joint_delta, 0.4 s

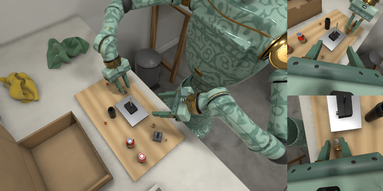R joints 92 34 -83 87 -106 89 -76, 546 -94 53, -6 41 -91, 99 17 1, 28. L joints 53 44 -37 129 -140 78 -12, 504 95 139, 49 -66 -57, -80 -60 0, 70. Torso joints 260. Base. Camera 729 306 697, -31 -42 -85, -83 56 2

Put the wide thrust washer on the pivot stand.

R474491494497490473511500 B500500500
